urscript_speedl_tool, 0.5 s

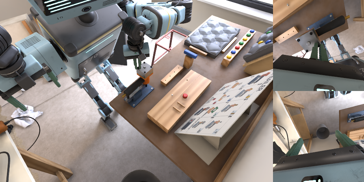R -342 405 289, 0 100 0, 70 0 72, 110. L -41 579 556, -1 100 0, -100 -1 -9, 7. Base. Camera 768, -7 82 57, 100 8 0

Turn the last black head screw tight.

speedl(in_tool([0.000, 0.000, 0.000, 0.00, 0.00, 0.00]), a=5) # right
rq_move(0) # right
speedl(in_tool([0.000, 0.002, 0.000, 0.00, -0.01, 0.83]), a=5) # left
rq_move(255) # left
set_base([0.000, 0.000, 0.000])
